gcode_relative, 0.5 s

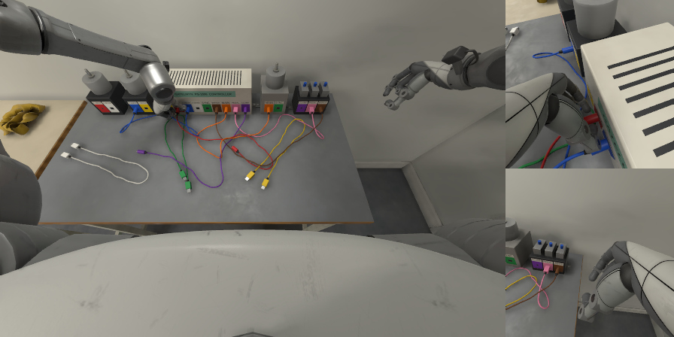R 530 -392 1048, 9 33 -94, 96 -26 0, 13, tips 16 30 122, 18 71 123, 7 47 80, -11 44 71. L 687 324 856, 41 -31 -86, 0 -94 34, 12, tips 16 -30 122, 18 -71 123, 7 -47 80, -11 -43 71. Base. Head 0 62. Camera 120 -1 1391, 47 0 -88, 0 -100 0

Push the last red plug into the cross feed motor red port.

T1 G91 G1 X0.0 Y0.0 Z0.0 A0.0 B0.0 C0.0 S12.7
T2 G91 G1 X-36.6 Y11.8 Z32.7 A0.0 B0.0 C0.0 S12.5
